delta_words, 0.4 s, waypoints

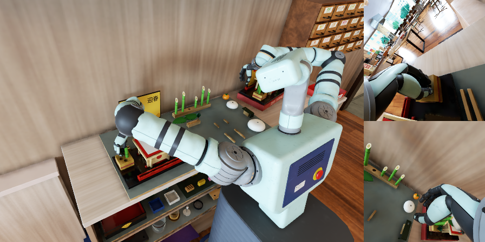R 351 527 1021, 0 100 0, -29 0 96, 26, tips 13 20 104, 20 58 105, 5 59 105. L -219 710 666, 4 100 -3, 42 1 91, 7, tips 13 -30 104, 21 -50 106, 5 -48 105. Base. Camera 1584, 3 62 78, 100 -5 0

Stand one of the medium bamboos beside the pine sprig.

R right 1 tipaway 0 close 1t500500500i500499501m500499500 L right 0 tipaway 0 open 23t500512500i499490499m500487500 B500499500
